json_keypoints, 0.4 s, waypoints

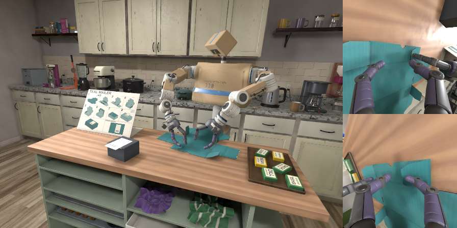R 554 -49 31, 14 57 -81, -19 -79 -59, 32, tips 0 -29 146, 0 19 144. L 545 55 67, 15 -57 -81, 20 -79 59, 55, tips 0 29 146, 0 -43 149. Base. Camera 1411 365 468, -84 -48 -27, -50 86 3
{"right": {"points": [537.2, -117.4, 128.4, 558.7, -28.7, 46.2, 549.0, -69.5, 15.9], "thumb": [0.0, -28.8, 145.8], "index": [0.0, 19.5, 143.7]}, "left": {"points": [526.9, 123.1, 164.7, 552.7, 25.6, 89.5, 537.8, 84.9, 45.4], "thumb": [0.0, 28.9, 146.4], "index": [0.0, -43.1, 148.5]}, "base": [0.0, 0.0, 0.000]}

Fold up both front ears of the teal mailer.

{"right": {"points": [536.6, -115.9, 125.1, 559.8, -20.7, 47.9, 547.1, -74.3, 8.0], "thumb": [0.0, -28.4, 145.5], "index": [0.0, 36.1, 149.0]}, "left": {"points": [531.3, 213.4, 169.4, 555.0, 121.1, 90.3, 543.0, 168.9, 54.4], "index": [0.0, -29.1, 146.5]}, "base": [0.0, 0.2, 0.000]}
